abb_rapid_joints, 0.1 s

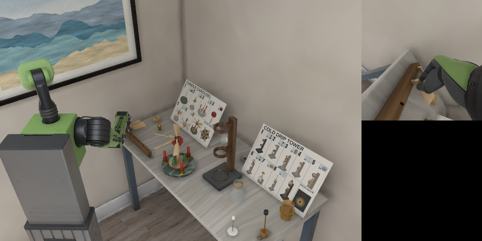R joints 44 -4 42 -40 -47, 738 -127 808, 31 -38 -87, 78 63 0, 0, tips 15 37 124, 16 56 126, 6 43 69, -10 41 61. Torso joints 717. Base. Camera -1039 -594 2052, 83 6 -55, 5 -100 -4
MoveAbsJ [43.6,-4.2,42.1,-39.7,-47.3], vmax, fine, tool0;
g_MoveTo 0.0;
Set_thumb [14.9,36.7,124.4];
Set_index [16.3,55.5,125.9];
Set_middle [6.2,43.4,69.1];
Set_ring [-9.8,40.5,60.6];
Set_torso [717.4];
Set_base [0.0,0.0,0.0];

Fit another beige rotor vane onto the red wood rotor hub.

MoveAbsJ [42.7,-4.2,47.0,-44.1,-47.3], vmax, fine, tool0;
g_MoveTo 0.2;
Set_thumb [15.2,43.2,122.6];
Set_index [17.2,48.4,123.5];
Set_middle [6.2,43.4,66.6];
Set_ring [-9.8,41.0,58.6];
